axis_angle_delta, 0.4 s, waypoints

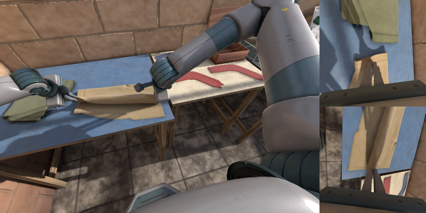R 559 -156 112, 51 -6 -86, 85 -9 52, 7. L 707 258 75, 52 -5 -85, 85 -9 52, 7. Base. Head -19 50. Camera 128 -24 566, 60 -21 -77, -32 -95 0

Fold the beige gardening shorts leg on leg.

right position: -2.1 0.2 -4.9; rotation: -0.12 -0.99 0.01 4.4; gripper: 0.8
left position: -1.1 0.1 -2.6; rotation: -0.14 -0.99 -0.04 4.2; gripper: 0.7
base: 0.0 0.0 0.0
